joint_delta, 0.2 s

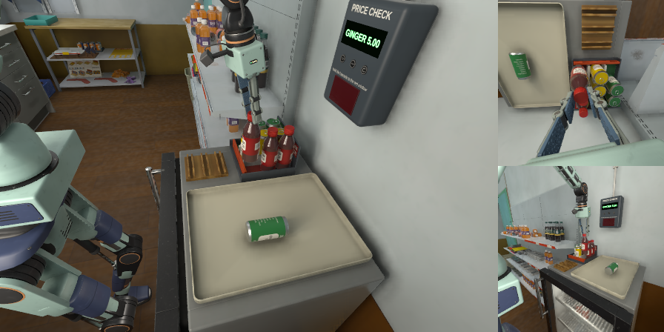R joints -3 22 -1 93 4 52 -14, 589 41 243, 23 6 -97, -25 97 1, 29. Torso joints 415. Base. Camera 421 -515 536, 22 74 -64, 97 -25 5

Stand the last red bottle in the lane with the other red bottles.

R511510518505507483440494 B500500500
